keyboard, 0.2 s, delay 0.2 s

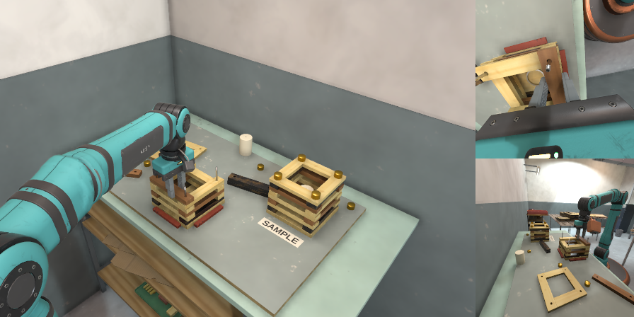R -159 668 809, 0 100 0, -65 0 -76, 28. Base. Camera 789, 1 57 82, 100 -2 0

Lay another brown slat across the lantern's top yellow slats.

> z13
